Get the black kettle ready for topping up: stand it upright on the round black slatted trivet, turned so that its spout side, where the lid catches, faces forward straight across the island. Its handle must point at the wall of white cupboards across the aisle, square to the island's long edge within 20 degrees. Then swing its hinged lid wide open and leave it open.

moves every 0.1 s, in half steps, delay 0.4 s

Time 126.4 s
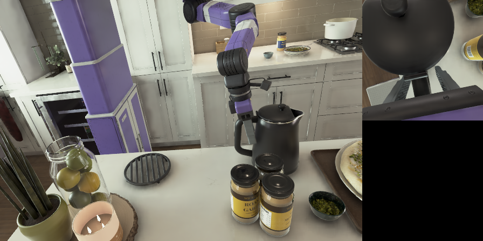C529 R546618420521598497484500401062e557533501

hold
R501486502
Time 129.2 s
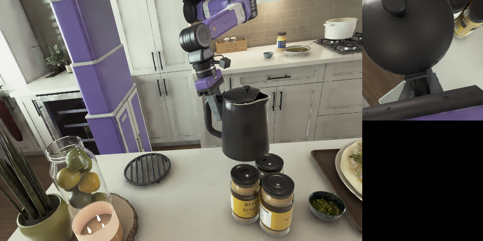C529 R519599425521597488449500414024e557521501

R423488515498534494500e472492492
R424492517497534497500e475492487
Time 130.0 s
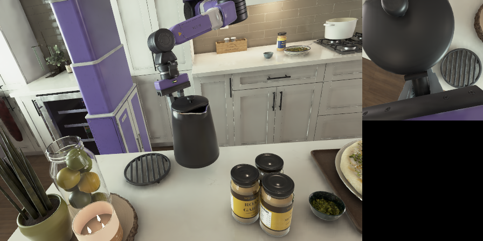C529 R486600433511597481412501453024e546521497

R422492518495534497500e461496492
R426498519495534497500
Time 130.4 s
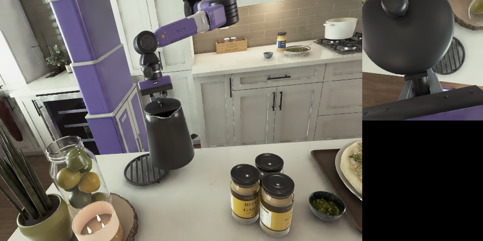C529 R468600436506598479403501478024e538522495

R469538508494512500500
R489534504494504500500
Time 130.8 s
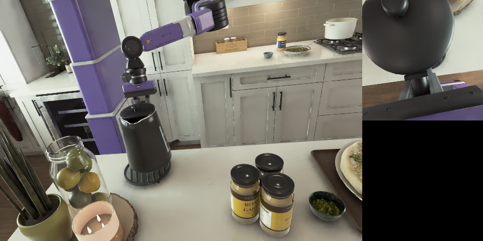C529 R453605440501598479400502502024e528524493

R500494500
hold
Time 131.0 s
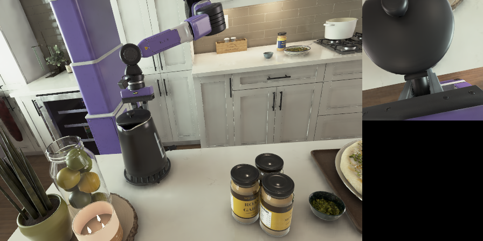C529 R450610441500598479400502506024e525527493

hold
hold
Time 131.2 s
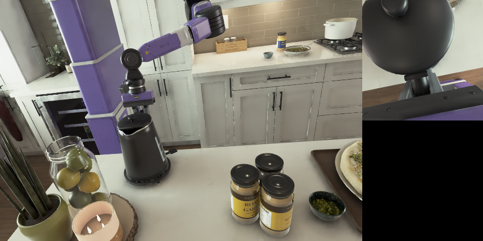C529 R450613441500598479400502506024e524530493

R500498500499500503526
hold
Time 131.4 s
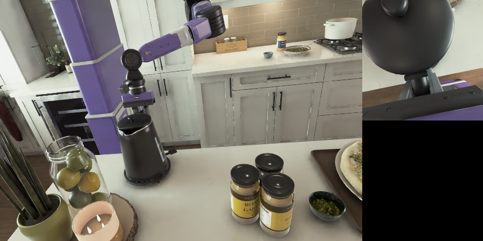C529 R450613441500598478400501507024e525530493

hold
hold
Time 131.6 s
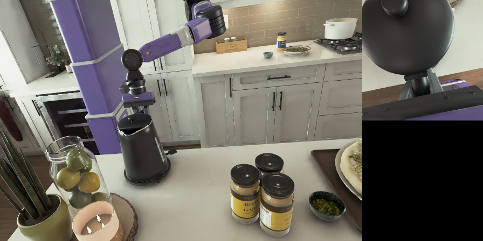C529 R450613441499598478400501507024e525530493

hold
hold
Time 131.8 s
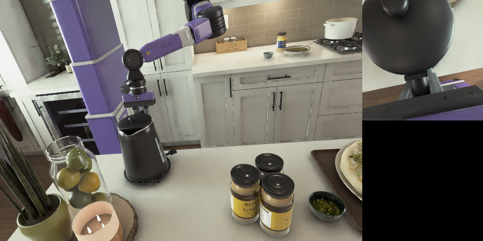C529 R450613440498598479400500507024e525530493

R499490504
R501474508
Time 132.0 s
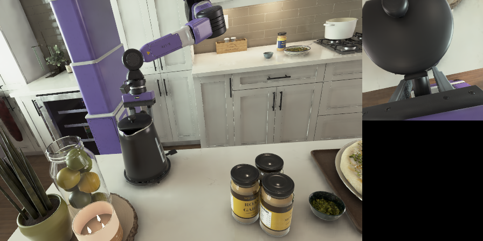C529 R450613440498598478400500507050e525530493

R501448515
R500422519
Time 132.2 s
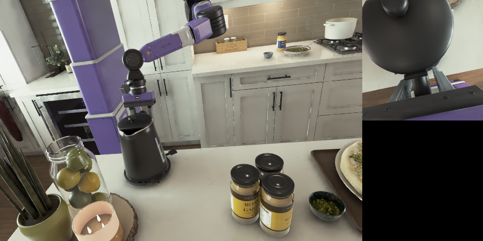C529 R450613440498598478400500507050e525530493

R501408523
R502404525
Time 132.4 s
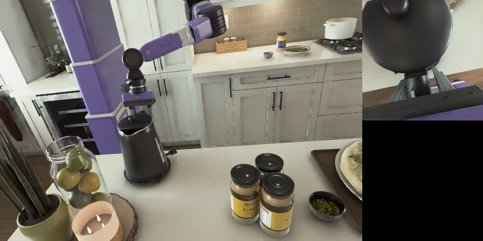C529 R450612441498598478400500507050e526530493

R501410508
R498420482502500499500
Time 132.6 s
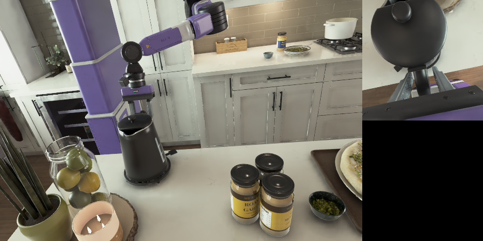C529 R450605442498597478400500507050e527527493

R497442454504500499500
R494472432504500499500
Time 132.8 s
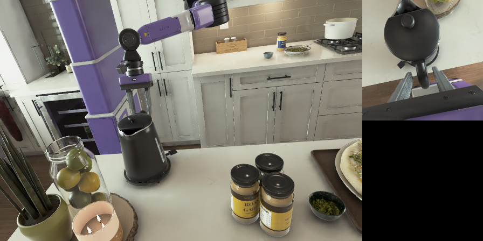C529 R450595445498597478400500507050e529521493

R494490420504500501500
R493494418504500501500
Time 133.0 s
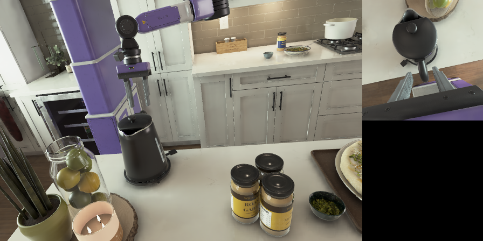C529 R450585444498597478400500507050e530515493

R494496432502500499500
R496498457
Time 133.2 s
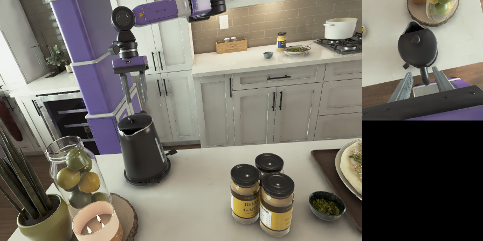C529 R450580438499598479400500507050e527512493

R501498477
hold
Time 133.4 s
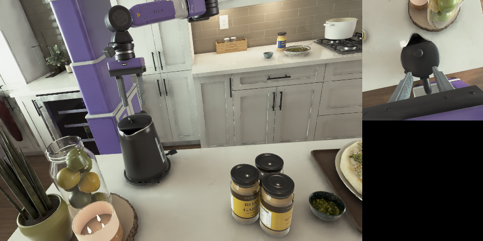C529 R449580429498598482400500507050e520513493

R500498500500500500500
hold
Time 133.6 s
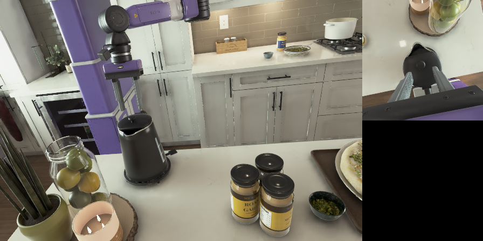C529 R448580422499599483400500507050e512514493

hold
R499496503
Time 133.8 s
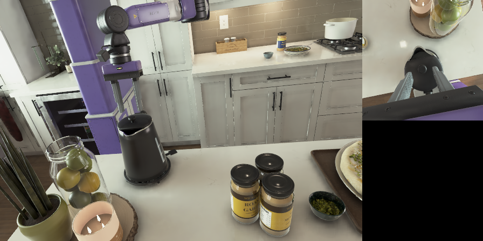C529 R449580420499599483400500507050e508514493

R498500501
R500510500
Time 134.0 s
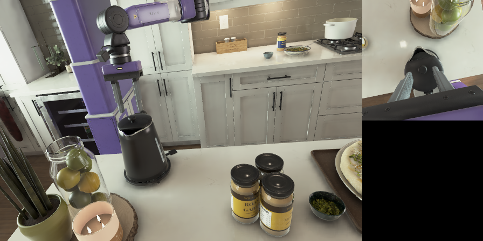C529 R449580419499599483400500507050e508515493

R499520498
R499524496
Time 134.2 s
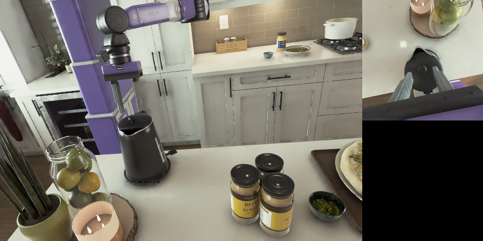C529 R448580419499599483400500507050e508515493

R499522496
R501518497
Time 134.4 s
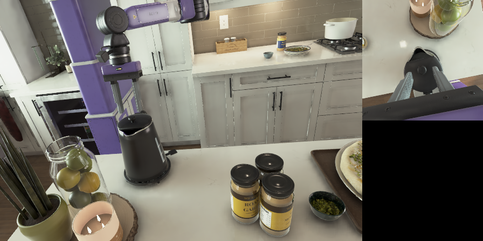C529 R448580419499599483400500507050e507515493

R500510500
hold
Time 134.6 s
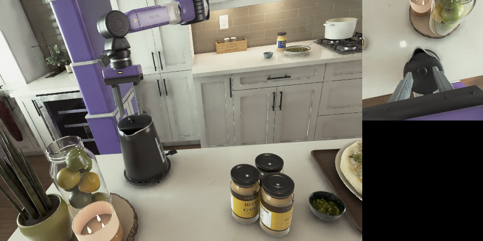C529 R448583419499599483400500507050e507516493

hold
R501496502500500500472
